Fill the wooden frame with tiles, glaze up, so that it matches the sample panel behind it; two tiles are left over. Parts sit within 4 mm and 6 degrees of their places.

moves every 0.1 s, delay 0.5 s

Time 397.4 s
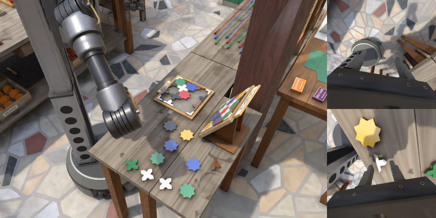C548 R450764447500600500571500430045e470668387 L461728627500600500599500488080e435633676

hold
hold
R501500500500500500476
hold
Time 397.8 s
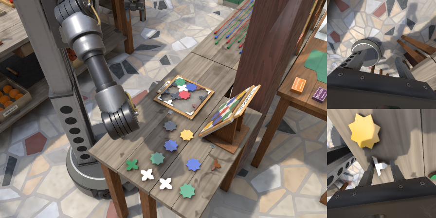C548 R450769446500600500571500430045e469670387 L461728627500600500599500488080e435633676

R500500500
hold
hold
hold
R500496500
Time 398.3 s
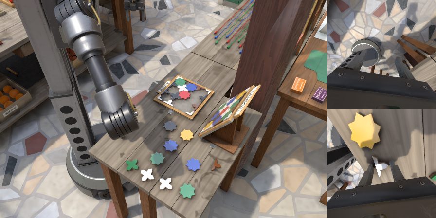C548 R449769446500600500571500430045e469670387 L461728627500600500599500488080e435633676

R500490500
R505484505500501500500
R513481513500505500500
R523481523500510500500
R533485531499514500500
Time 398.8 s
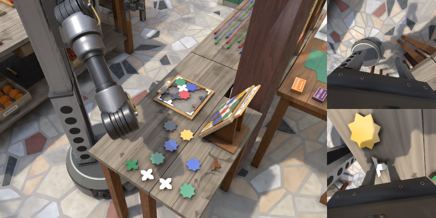C548 R449769446500600500571500430033e468670387 L461728627500600500599500488080e435633676

R539489536499517500500e554508555
R542492539498519500500
R541494539498519501500
R540495540499519500500e541491551
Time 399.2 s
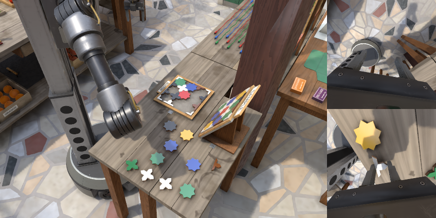C548 R452764449500600501569501428033e472669389 L461728627500600500599500488080e435633676

R540496540500518500500e535488546
R540496540500518500500e531485543
R539497540500518500500e526485541
R540498540500518500500e521487539
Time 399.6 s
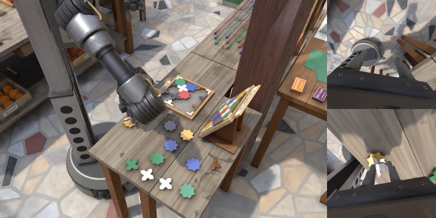C548 R466759463500600501552501414033e491672407 L461728628500600500599500488080e435633676

R539499540500518500500
R540499540500519500500
R539500539500519499500
R540501540500518499500
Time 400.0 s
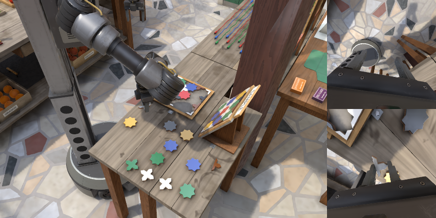C548 R482757479500600500527500404033e506668426 L461728627500600500599500488080e435633676

R539501540500518499500
R539502540500518500500
R539503540501518500500
R540504540501518499500
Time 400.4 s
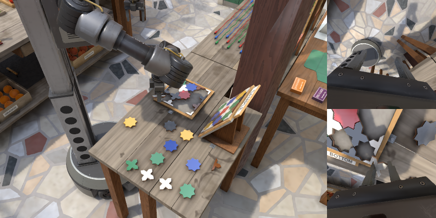C548 R499757495499600500502500400033e513664441 L461728628500600499599500488080e435633676

R537505537500519499500
R533507533500519499500
R526508526500516499500
R518510518500510499500
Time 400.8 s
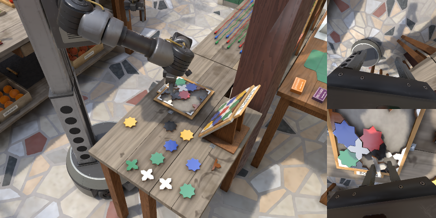C548 R515757511499600499476499403033e515664457 L461728628500600500599500489080e435633676

R510508510500505499500
R505504503500502499500
hold
hold
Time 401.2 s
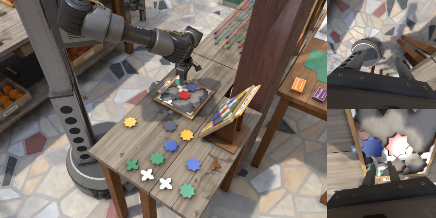C548 R531760527499600500451500413033e513664476 L461728628500600500599500488080e435633676

hold
hold
R500502501
R500505501
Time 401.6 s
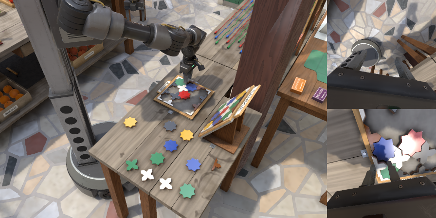C548 R536763532500600500442500418033e511664485 L461728628500600499599500488080e435633676

R500505500500501500500
R500504500
R500504500
R500504500
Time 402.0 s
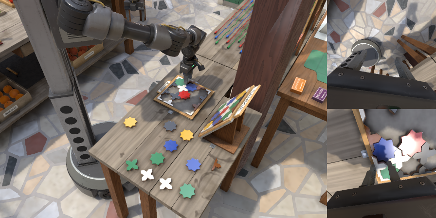C548 R536763532500600500442500418033e511664485 L461728628500600499599500488080e435633676

R501503499
hold
R500501500
hold
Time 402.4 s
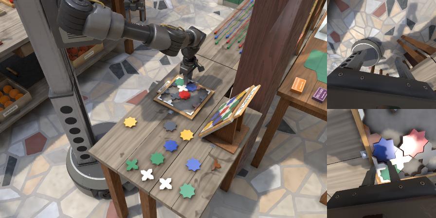C548 R536765532500600500442500419033e510665486 L461728628500600499599500488080e435633676

hold
hold
R500500500500500500510
R500500500500500500507
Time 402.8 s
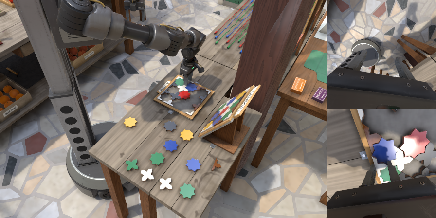C548 R536766532500600500442500419033e509666487 L461728628500600499599500488080e435633676

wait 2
R500495499
R500488499
R498483492
R492484479500502500500
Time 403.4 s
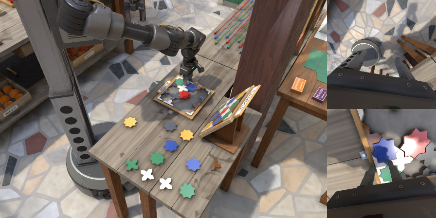C548 R536766532500600500442500419040e509666487 L461728628500600499599500488080e435633676

R487487465500504500520
R484490454500507501500
R481493447500508501500e505500438
R480496445500508501500
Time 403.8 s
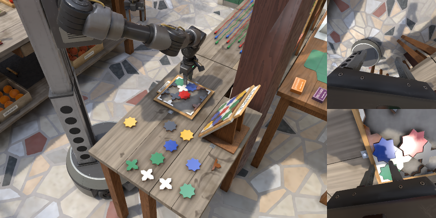C548 R536763532500600500442500419040e510665486 L461728628500600499599500488080e435633676

R480497445500508500500
R480497446500508500500
R480498445500509501500
R480499445500509501500
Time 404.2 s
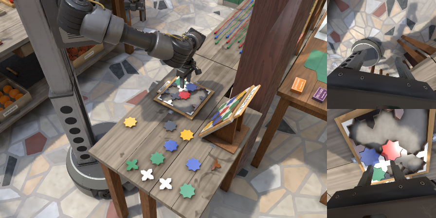C548 R531758517500600500436500423055e514664467 L461728628500600499599500488080e435633676

R481499445500508501500
R480499446500508501500
R480500446500508500500
R480500447500508500500
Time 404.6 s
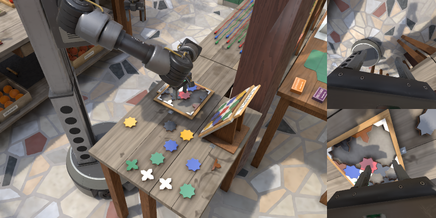C548 R522756495501600500428501431060e513665443 L461728628500600499599500488080e435633676

R481500447500508500500e474487452
R481501446500508500500
R480501446500508500500
R480501445500509501500
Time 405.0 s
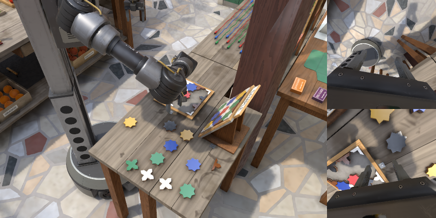C548 R514756472500600500420500440060e506664420 L461728627500600499599500488080e435633676

R480502445500509501500
R480503446500508500500
R480503447500508500500
R480503446500508500500
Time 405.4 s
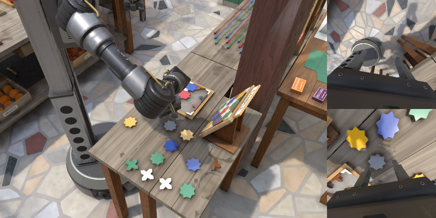C548 R506756451501600500414501450060e495659400 L461728627500600499599500489080e435633676

R480504446500509500500
R480505447500509500500
R481507449500508500500
R483508455500508500500
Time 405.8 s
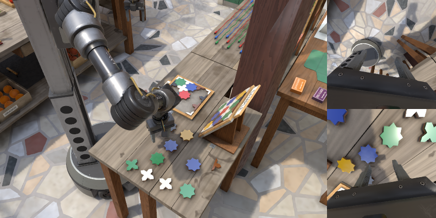C548 R498757429500600500408500461060e480652384 L461728627500600499599500488080e435633676

R487509464500507500500
R491510476500505500500
R495508486
R498505494500501500500
